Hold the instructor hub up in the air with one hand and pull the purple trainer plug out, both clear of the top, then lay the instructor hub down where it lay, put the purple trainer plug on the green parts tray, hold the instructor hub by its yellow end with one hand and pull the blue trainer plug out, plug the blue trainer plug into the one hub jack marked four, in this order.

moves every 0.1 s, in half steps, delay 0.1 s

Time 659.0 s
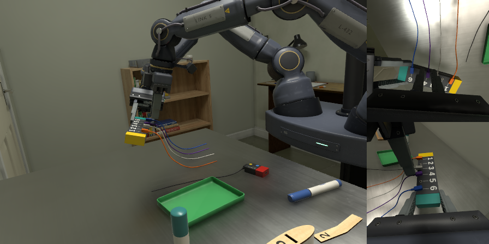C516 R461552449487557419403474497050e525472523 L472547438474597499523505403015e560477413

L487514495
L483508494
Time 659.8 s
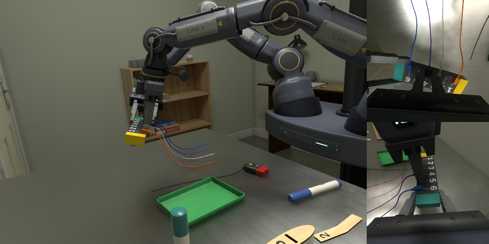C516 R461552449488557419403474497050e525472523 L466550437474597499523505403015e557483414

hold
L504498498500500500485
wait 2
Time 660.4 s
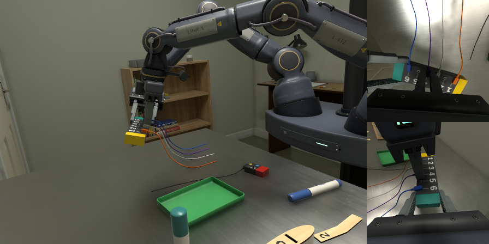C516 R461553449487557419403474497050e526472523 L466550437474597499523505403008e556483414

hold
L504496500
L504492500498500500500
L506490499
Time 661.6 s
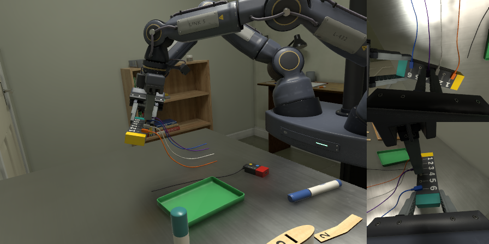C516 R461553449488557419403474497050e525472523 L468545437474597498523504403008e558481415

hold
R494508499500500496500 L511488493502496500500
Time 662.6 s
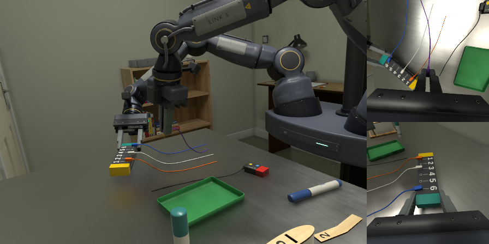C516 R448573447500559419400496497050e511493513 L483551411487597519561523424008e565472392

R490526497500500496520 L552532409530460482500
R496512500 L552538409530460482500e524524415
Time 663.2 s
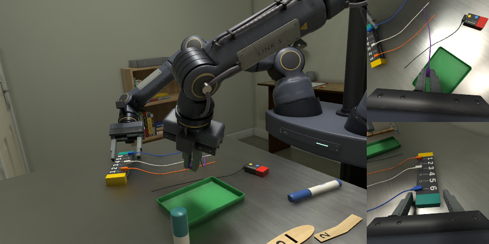C516 R445579446502558419400500497070e508502510 L499566383491588546590527466008e574479364

L518530468511484495500
L512516482
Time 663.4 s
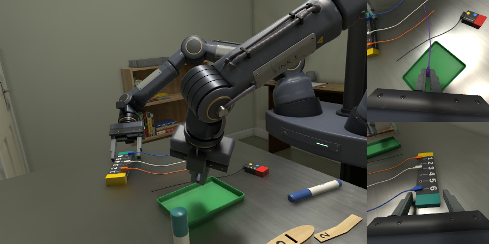C516 R445579446502558419400500497070e508502510 L501569379490586549593526474008e575481361

hold
hold
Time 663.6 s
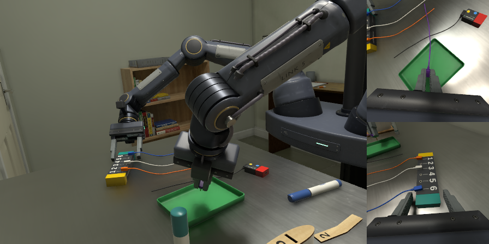C516 R445579446502558419400500497070e508502510 L501570378490586550593526474008e576482360

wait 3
L500498502
hold
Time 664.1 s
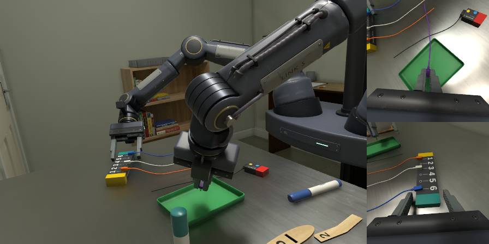C516 R445579446502558419400500497070e508502510 L501570378490586549593526474008e576482360

hold
hold
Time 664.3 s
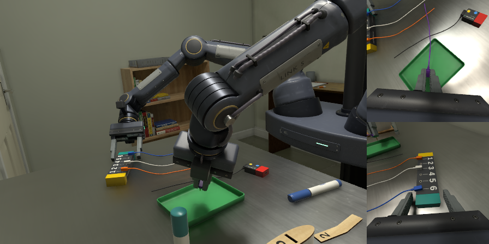C516 R445579446502558419400500497070e508502510 L501570378490586549593526474008e575482360

R502496500510500501500 L504506500
R502496502520500500500 L504514500
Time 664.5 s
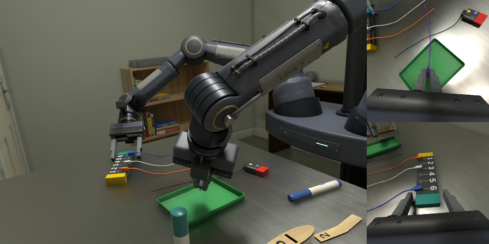C516 R445579446502558419400500497070e508502510 L501570378490586549593526474008e575482360

R504494500528500501500 L502520500502500500500
R504496502534502500500 L502520500502500500510
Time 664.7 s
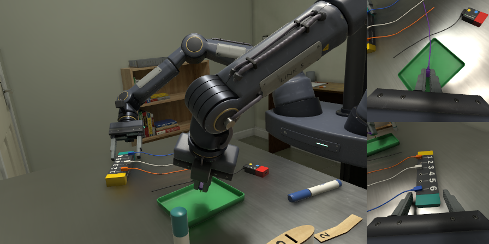C516 R445578446502564423400500497070e509499508 L501571378490586549593526474008e575482360

R502494502536500502500 L502518500500500500508
R500492504536500502500 L502516500500500500500
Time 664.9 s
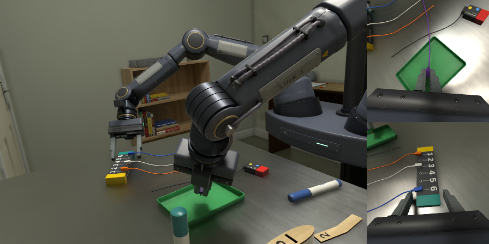C516 R445578446502575434400500497070e510493501 L501574378490586550593526474008e574485359

R503494506536500502500 L502510500
R503492506536500502500
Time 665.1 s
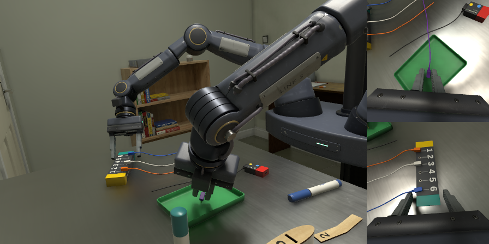C516 R445578447502583444400500497070e512490495 L501576378490586550593526474016e574486359

R502492504532500500500
R500494504524502501500 L502494502
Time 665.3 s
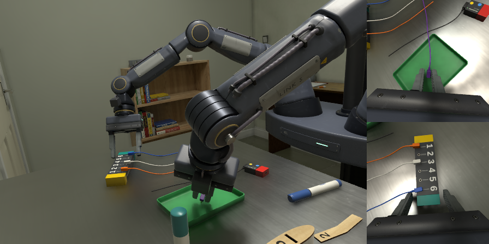C516 R445577447501589455400500497070e513489490 L501576378490586550593526474016e574486359

R500496504514502500500 L502482502
L498464504502498500500
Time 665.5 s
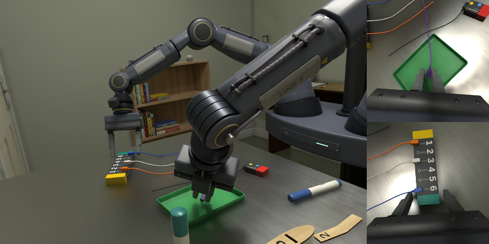C516 R445577447501592462400500498070e514488488 L501576378490586550593526474016e574485359

R504498500 L484444516506490497500
L463438529513482492540
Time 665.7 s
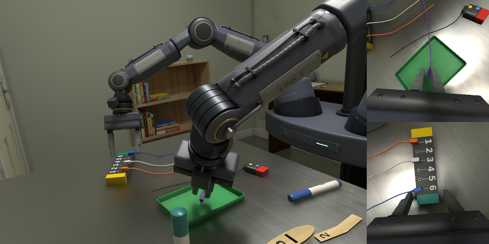C516 R445576448501593463400500498070e514488487 L500571379490585551594526476016e574483360

L439454547523470489540
L419480562531460486540
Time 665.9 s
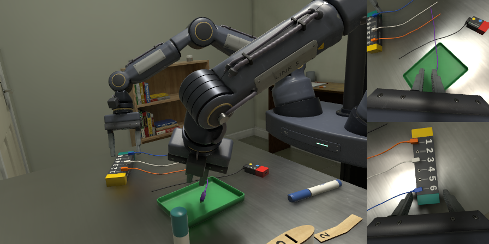C516 R445576447501593463400500498070e514488487 L495565382488583555596523485016e572484362

L409496567532454484540
L407498567534454484540
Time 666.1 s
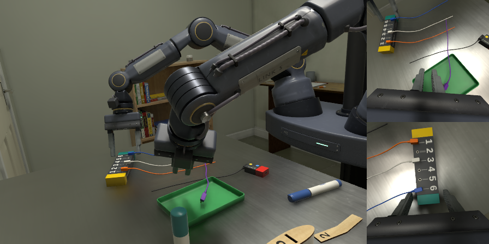C516 R445577447501593463400500498070e514488487 L486564389484577562598519503022e566490365

L411498565533456486540
L420498558529460487532
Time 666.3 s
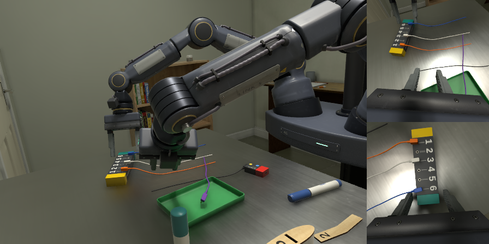C516 R445577447501593463400500498070e514488487 L478564394479572566598513517044e564494367

L439498543523468489500
L459498529515476494500
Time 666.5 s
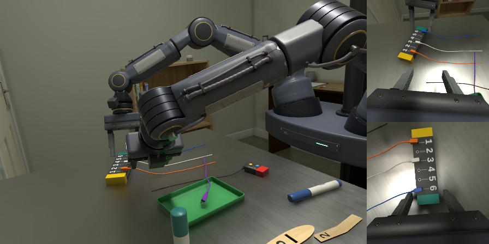C516 R445577447501593463400500498070e514488488 L468564402472565571594503535076e558502372

L480498514508488499500
hold
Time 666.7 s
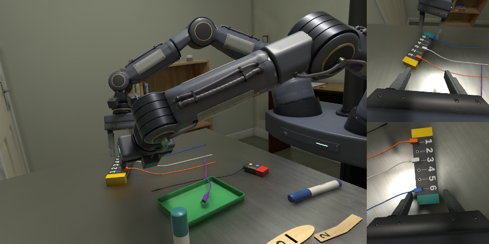C516 R445577447501593463400500498070e514488488 L464564404468562572591500541076e557504373

hold
hold
